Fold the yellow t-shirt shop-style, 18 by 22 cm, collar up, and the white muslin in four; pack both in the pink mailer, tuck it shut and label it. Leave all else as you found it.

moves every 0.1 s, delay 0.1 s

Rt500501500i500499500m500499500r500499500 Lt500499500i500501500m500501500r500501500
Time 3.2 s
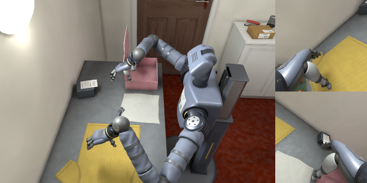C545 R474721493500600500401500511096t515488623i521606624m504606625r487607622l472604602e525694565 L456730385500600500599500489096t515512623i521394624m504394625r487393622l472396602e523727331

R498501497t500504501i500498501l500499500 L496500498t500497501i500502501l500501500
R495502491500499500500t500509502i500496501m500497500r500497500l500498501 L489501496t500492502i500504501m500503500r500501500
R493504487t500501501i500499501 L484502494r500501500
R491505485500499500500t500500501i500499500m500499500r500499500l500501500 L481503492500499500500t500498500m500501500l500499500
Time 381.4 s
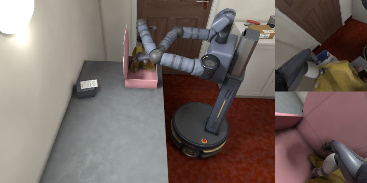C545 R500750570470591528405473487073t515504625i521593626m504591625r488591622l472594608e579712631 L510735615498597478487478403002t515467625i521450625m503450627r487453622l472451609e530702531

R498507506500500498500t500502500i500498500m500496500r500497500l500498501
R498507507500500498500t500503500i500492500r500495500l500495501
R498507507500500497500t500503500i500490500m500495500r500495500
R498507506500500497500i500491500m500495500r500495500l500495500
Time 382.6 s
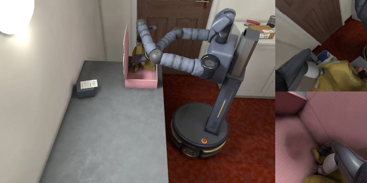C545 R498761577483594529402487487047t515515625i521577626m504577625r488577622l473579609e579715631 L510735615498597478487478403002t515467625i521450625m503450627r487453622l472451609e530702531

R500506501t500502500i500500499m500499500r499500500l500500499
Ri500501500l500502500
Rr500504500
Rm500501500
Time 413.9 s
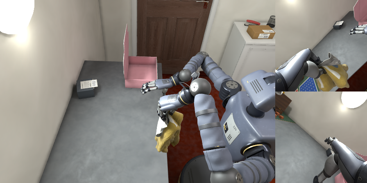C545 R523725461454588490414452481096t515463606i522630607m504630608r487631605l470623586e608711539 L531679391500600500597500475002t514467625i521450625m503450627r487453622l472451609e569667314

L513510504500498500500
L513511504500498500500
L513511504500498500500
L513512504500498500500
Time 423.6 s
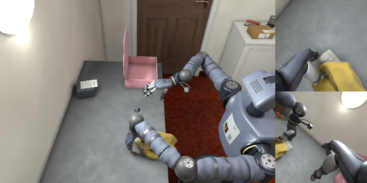C545 R523725461454588490414452481096t515488623i521604625m504606625r488607621l472604602e608711539 L501760405552585498585447496035t515478624i521429625m504428625r487428622l472426609e548706342

L494494500m500499500r500498500l500498500
L493494500500500501500m500499500
L493493500500500501500t500501500i500499500m500499500l500499500
L494493499500500502500m500499500r500499500
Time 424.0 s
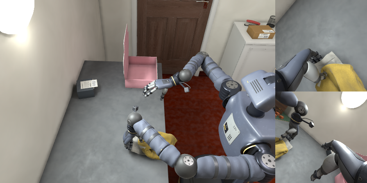C545 R523725461454588490414452481096t515488623i521604625m504606625r488607621l472604602e608711539 L498757405551586498586449496038t514479624i521427625m504427625r487426622l472424609e548705344

L495495499
L497497499
hold
hold
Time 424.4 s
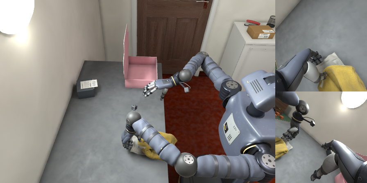C545 R523725461454588490414452481096t515488623i521604625m504606625r488607621l472604602e608711539 L496756405550587498586450496039t514480624i521426625m504426625r487425622l472424609e548704345

L500499500
R500496500e500496500 L500496500e500493501
R500489500e500489500 L500489500e500486501
R501482500e500483500 L500482500e500482501
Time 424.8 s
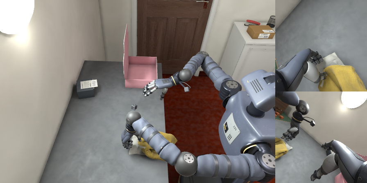C545 R523724461454588490414453481096t515488623i521604625m504606625r488607621l472604602e608710539 L496754405550587498586450496039t514480624i521426625m504426625r487425622l472424609e548702345

R501476500e498481500 L500476500e500480501
R500475500e498480500 L500476500e500479500
R500478500e499478500 L500478500e500478500
R500479500e500478500 L501480500e500479500
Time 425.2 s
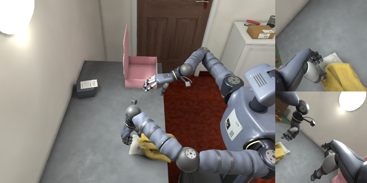C545 R523713461454588490414452482096t515488623i521604625m504606625r488607621l472604602e607702539 L496744405550587498587450496039t514480624i521426625m504426625r487425622l472424609e548694346

R500482500e500481500 L501482500e500481500
R500484500e500483500 L500484499e500483499
R500482499e500481500 L500481499e499482500
R500480499e500480500 L500480500e500480500
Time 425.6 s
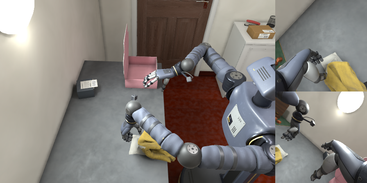C545 R523705461454588490414453482096t515488623i521604625m504606625r488607621l472604602e607694539 L496736405550587498586450496039t514480624i521426625m504426625r487425622l472424609e548685346

R501484500e501481500 L500484500e500482500
R501492500e502487500 L500492500e500489500
R500498500
hold
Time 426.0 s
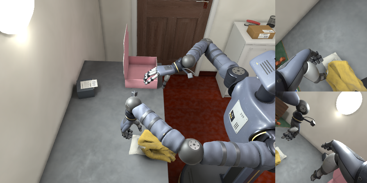C545 R523700461454588490414452481096t515488623i521604625m504606625r488607621l472604602e608686539 L496731405550587498587450496039t514480624i521426625m504426625r487425622l472424609e548678345

hold
hold
R496509495499502498500t500501500i501500500m500498500r500498500l500499501 L504499492501499505500t501501500i500499500m500499500l500499500
R492519491499504496500t500503501i500498501m500499500r500495500l500497502 L507499484502498510500r500499500
